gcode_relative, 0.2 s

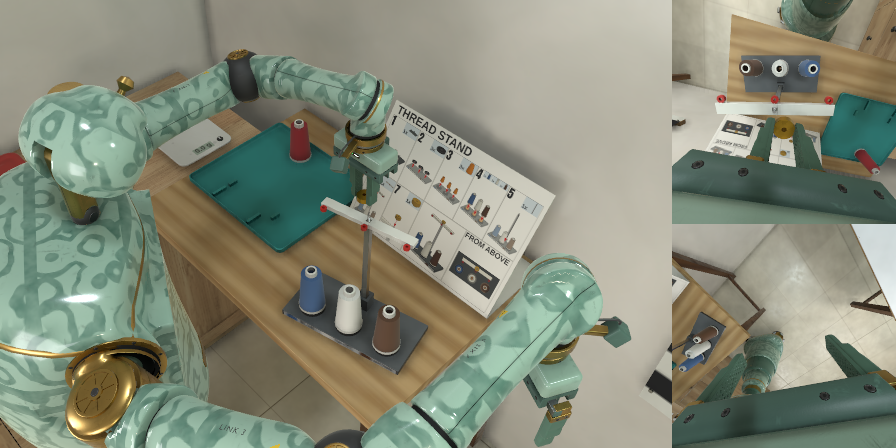R 530 -356 426, 0 0 -100, 0 -100 0, 110. L 490 142 330, 1 -1 -100, -46 89 -1, 26. Base. Camera 168 -726 1236, 20 65 -73, 96 -29 0

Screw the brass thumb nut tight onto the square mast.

T2 G91 G1 X2.9 Y-14.6 Z-12.9 A0.3 B-0.2 C2.5 S0.0
